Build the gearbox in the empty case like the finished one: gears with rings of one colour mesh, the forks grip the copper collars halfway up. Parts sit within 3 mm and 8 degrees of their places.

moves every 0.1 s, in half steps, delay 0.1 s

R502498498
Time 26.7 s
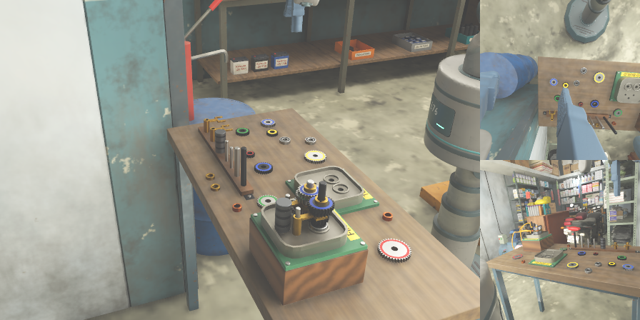C531 R541614631501600500513500401090e628511619

B505501500
B516504500
R500498498 B531508500
B544511500
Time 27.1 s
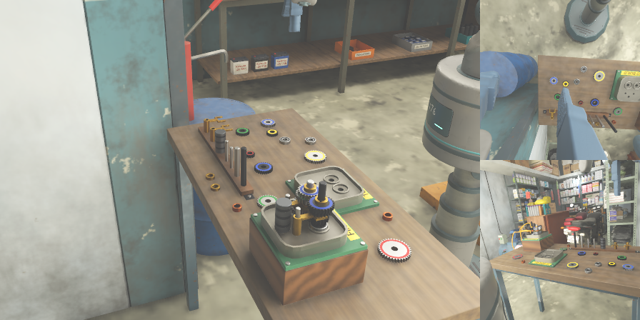C531 R534614628501600500513500401090e621511617

B551513500
B550513500
B541511500
B528507501
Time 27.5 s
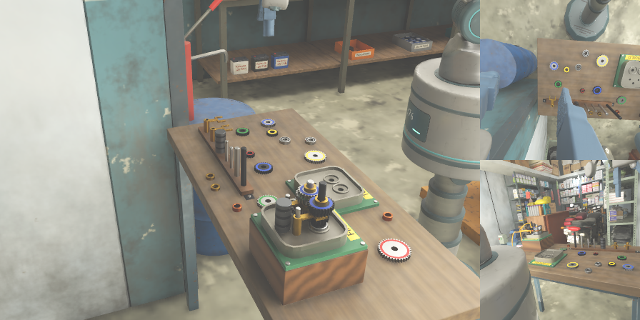C531 R516614621501600500513500401090e603511609

hold
hold
hold
hold
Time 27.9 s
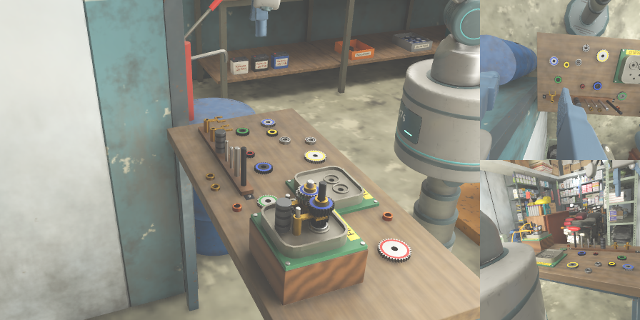C531 R515613620501600500513500401090e601511608

hold
hold
hold
hold
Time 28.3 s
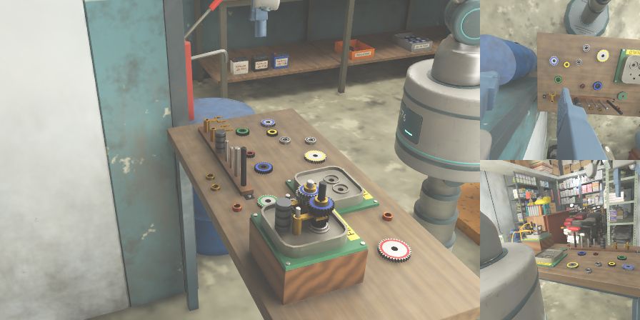C531 R514614620501600500513500401090e600511608

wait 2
R502500498
R502508498e494514500
R504524498e496532500
R504542500e496548500
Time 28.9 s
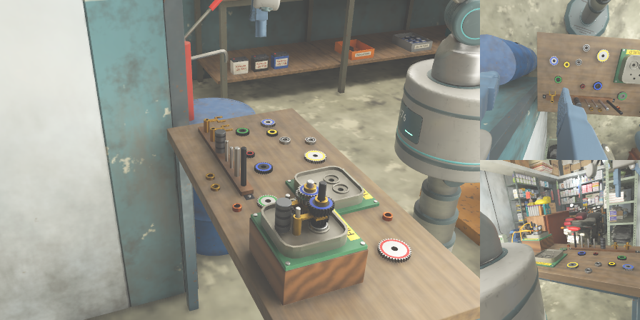C531 R514615620501600500513500401090e600513608

R502552500e494554500
R502554500e492552500
R502548498e494548500
R504540498e496546500
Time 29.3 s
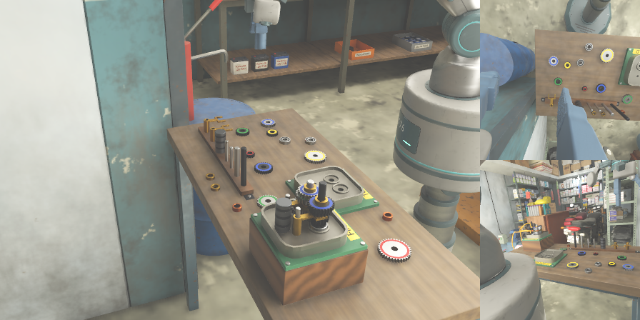C531 R514627620501600500513500401090e600523608

R502526498e500544500
hold
hold
hold
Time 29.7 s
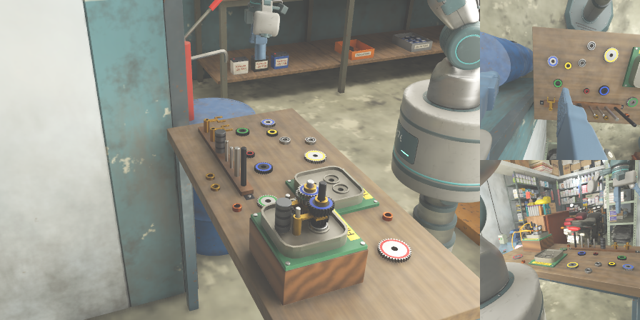C531 R514631620501600500513500401090e600529608

hold
hold
R512502492500504500500
R525510485500508500460
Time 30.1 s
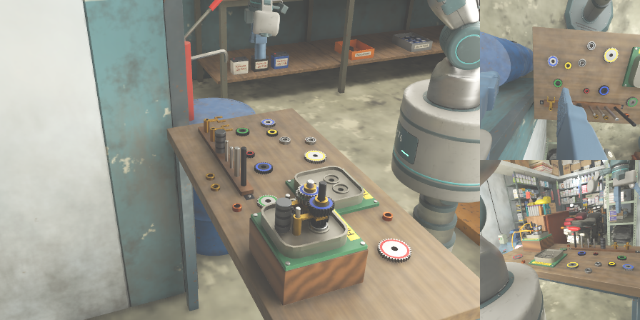C531 R514631620501600500513500401090e601528608

R543534472498518500460
R557560462496528500460
R568586453494542500500
R572596449492552502471
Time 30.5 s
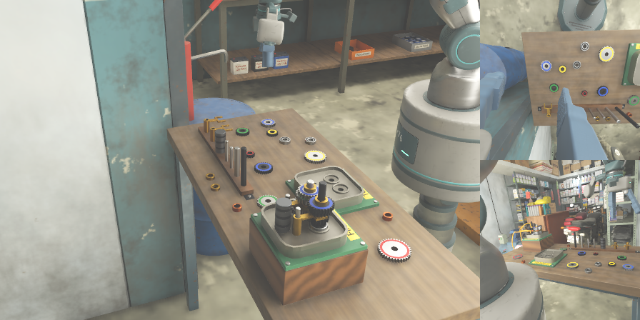C531 R523640614501600498498498400061e604526606

R574600449492558504500
R574600451492560504500
R572602451492558504500
R568604453492556504500
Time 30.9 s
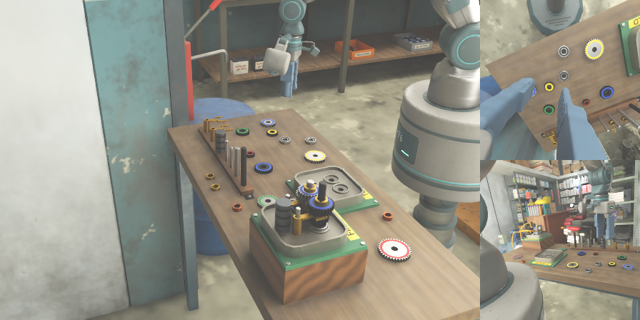C531 R538662604497600493458493410045e603526604

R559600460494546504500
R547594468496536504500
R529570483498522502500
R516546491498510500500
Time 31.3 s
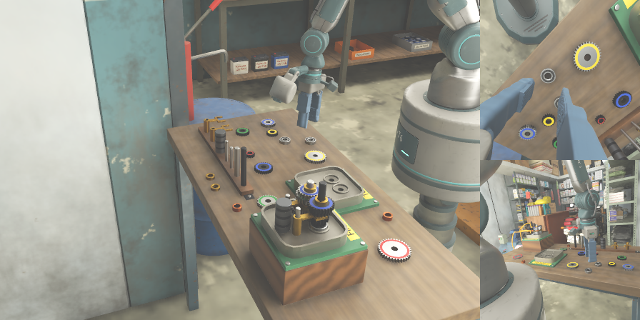C531 R549682597492599492432489427045e594533602

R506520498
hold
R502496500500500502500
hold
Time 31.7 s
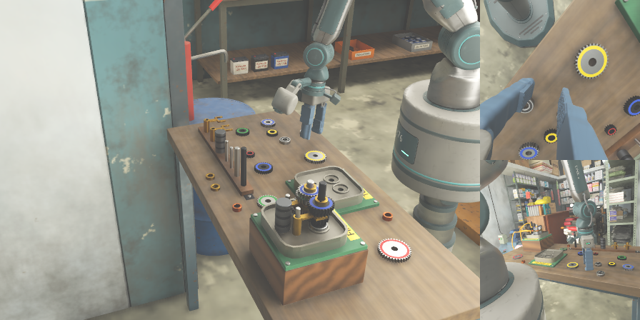C531 R550686596492599491431488429045e592534602

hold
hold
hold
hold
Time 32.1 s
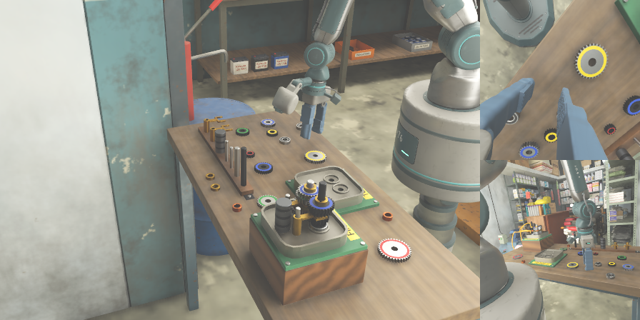C531 R550686596492599491431488429045e593534602

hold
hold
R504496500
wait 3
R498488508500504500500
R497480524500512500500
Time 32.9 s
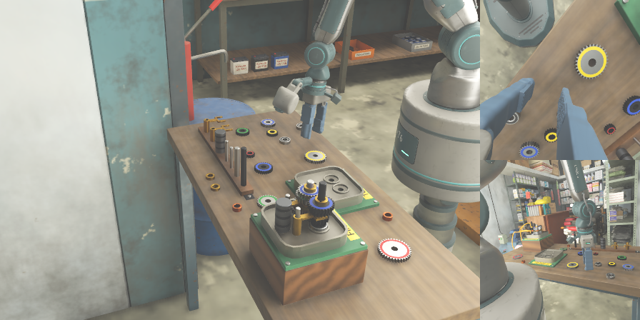C531 R551685597492599491430488430045e593533602

R490478556500528500500
R485484589500542500500
R480496605500550500500
R482506603500548500500
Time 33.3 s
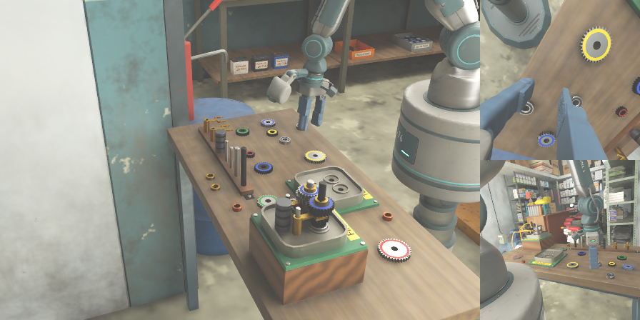C531 R548682609490599493417488446045e595533610

R487516575502534500500
R494518542502518500500
R499514514
hold
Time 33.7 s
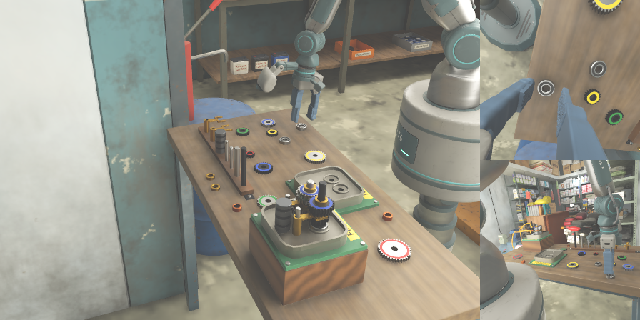C531 R545686623489599495407488465045e592536616

R502498500
hold
hold
hold
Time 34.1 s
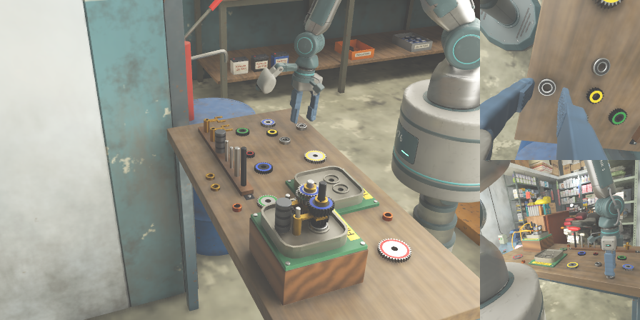C531 R544686623489599496407488465045e592536616

hold
R506510500
R508522500
R510526500
R506522500500502502495
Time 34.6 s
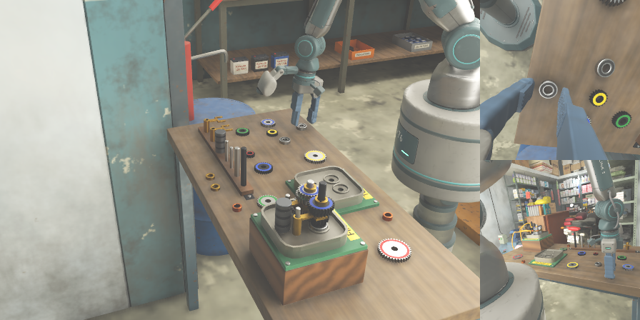C531 R545690623489599496407488465045e590538617

R506514500
R504510500500500500500
hold
hold
